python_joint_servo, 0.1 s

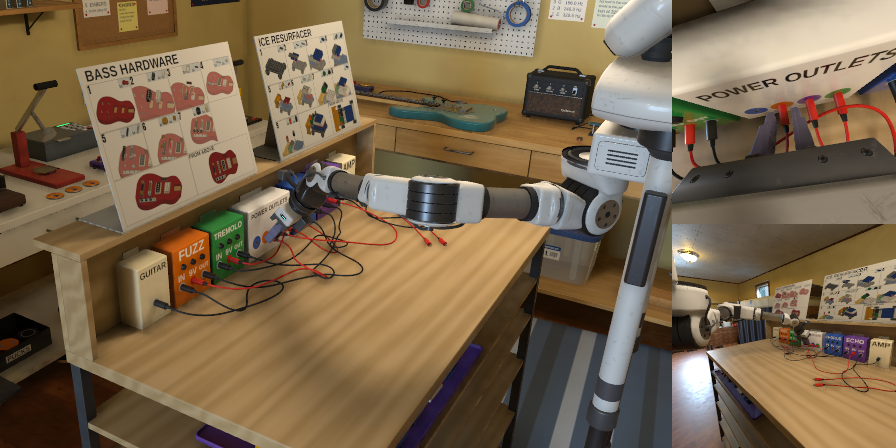R joints -55 99 102 89 107 47 -44, 931 116 907, 62 -1 -78, -1 -100 0, 22. Torso joints 621. Base. Camera 59 1397 1600, 44 -81 -39, -87 -49 3
arm.servo_j([-0.961, 1.721, 1.779, 1.545, 1.865, 0.823, -0.762])
arm.gripper.move(0.022)
torso.move(0.621)
base.move(0.000, 0.000, 0.000)

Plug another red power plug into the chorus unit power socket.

arm.servo_j([-0.969, 1.729, 1.774, 1.559, 1.861, 0.829, -0.765])
